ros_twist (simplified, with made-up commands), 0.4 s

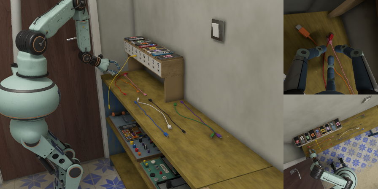R 507 236 808, 83 7 -55, 35 -84 42, 25, tips 0 -21 147, 17 10 147, -18 10 146. Base. Camera -194 -1720 1460, 38 85 -37, 90 -43 -5

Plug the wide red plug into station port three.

twist: {linear: {x: 0.000, y: 0.000, z: -0.006}, angular: {x: 0.00, y: 0.00, z: 0.00}}
gripper: {position: 0.025}
thumb: {thumb_x: 0.000, thumb_y: 0.000, thumb_z: 0.000}
index: {index_x: 0.000, index_y: 0.000, index_z: 0.000}
middle: {middle_x: 0.000, middle_y: 0.000, middle_z: 0.000}
cmd_vel: {linear: {x: 0.000, y: 0.000}, angular: {z: 0.000}}
